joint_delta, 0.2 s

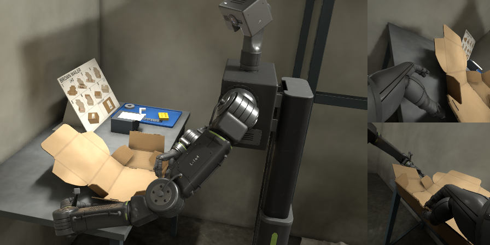R joints -13 36 -41 127 8 -30 36, 324 -14 909, 13 53 -84, 86 37 36, 0, tips 14 29 103, 18 41 105, 4 39 103, -9 35 101, -23 40 92. L joints 33 35 -31 49 116 -70 -12, 536 222 911, -35 -87 -34, -93 29 22, 81, tips 12 9 103, 20 -88 104, 5 -88 105, -8 -33 56, -18 -33 50. Torso joints 829. Base. Camera 82 1271 1699, 12 -91 -39, -98 -16 7

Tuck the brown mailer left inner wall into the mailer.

R504501497498503498499500t497528486i497479488m500491494r500500500l500500500 L514475456496496506603499t500500500i500500501m500500500r500500500l499500499
